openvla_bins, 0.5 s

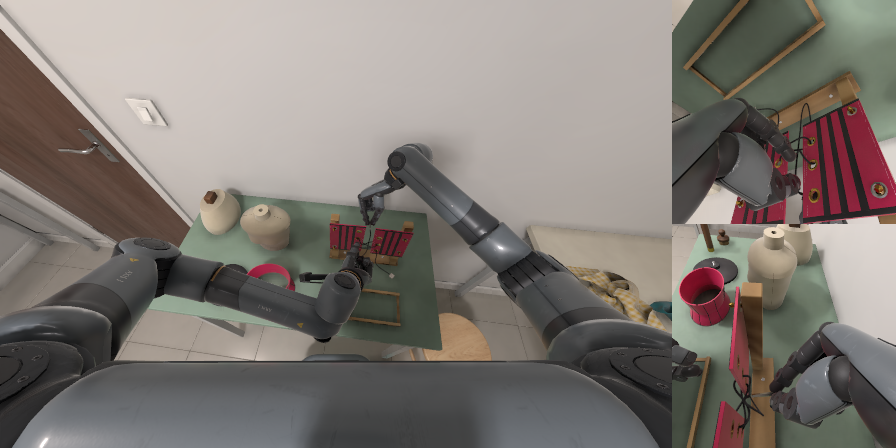R 105 -12 700, 2 89 46, -82 -25 51, 0, tips 17 38 123, 24 52 125, 6 45 64, -14 43 57. L 62 75 641, 22 -71 67, -30 -70 -65, 5, tips 17 -31 123, 25 -62 125, 6 -44 75, -13 -40 67. Head 0 56. Camera 1575, 0 -56 -83

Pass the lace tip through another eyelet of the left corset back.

125 144 117 131 137 142 0 128 128 128 128 128 128 128 128 128 128 128 128 144 112 141 130 128 128 13 128 128 128 128 128 128 128 128 128 128 128 128 128 128
